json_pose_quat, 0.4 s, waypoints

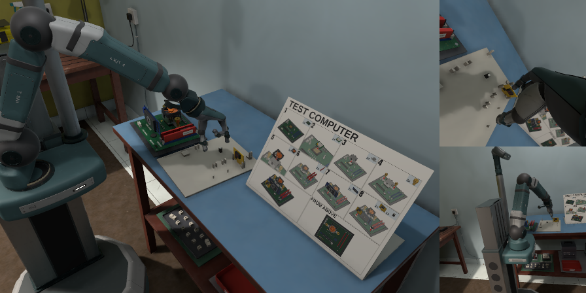R 302 510 101, 29 -4 -96, 6 100 -3, 46, tips 15 5 125, 15 88 126, 6 44 75. Base. Camera 1005 -23 735, -64 49 -59, 61 79 0
{"arm": {"position": [0.302, 0.510, 0.101], "rotation": [0.146, 0.027, 0.989, -0.018], "gripper": 0.046, "thumb": [0.015, 0.005, 0.125], "index": [0.015, 0.088, 0.126], "middle": [0.006, 0.044, 0.075]}, "base": [0.000, 0.000, 0.000]}

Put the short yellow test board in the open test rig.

{"arm": {"position": [0.338, 0.573, 0.092], "rotation": [0.135, 0.051, 0.989, -0.009], "gripper": 0.022, "thumb": [0.015, 0.022, 0.125], "index": [0.015, 0.069, 0.126], "middle": [0.006, 0.043, 0.075]}}
